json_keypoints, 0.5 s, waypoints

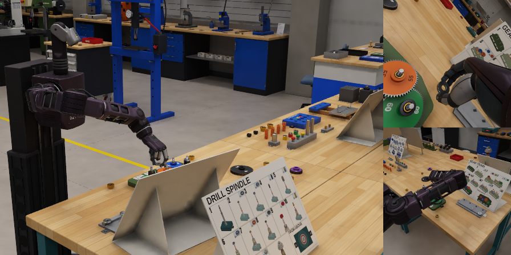R 553 -69 978, 0 0 -100, 100 -3 0, 22, tips 13 22 104, 20 57 105, 5 56 105, -9 35 47, -18 35 43. Base. Camera 1416 -1662 1671, -40 87 -29, 91 42 2
{"arm": {"points": [552.8, -68.7, 1097.9, 531.8, -68.4, 977.8, 573.9, -69.7, 977.9], "thumb": [12.9, 21.6, 104.3], "index": [20.2, 56.7, 105.1], "middle": [5.4, 56.0, 104.9], "ring": [-8.8, 35.0, 46.9], "little": [-18.4, 35.5, 42.7]}, "base": [0.0, 0.0, 0.000]}

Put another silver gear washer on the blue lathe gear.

{"arm": {"points": [541.1, 70.2, 1101.2, 527.5, 68.3, 981.2, 554.7, 71.3, 981.2], "thumb": [12.9, 29.9, 101.9], "index": [19.8, 52.4, 104.2], "middle": [5.3, 51.4, 103.3], "ring": [-9.0, 35.2, 46.8], "little": [-18.0, 35.5, 42.6]}, "base": [0.1, 0.1, 0.000]}
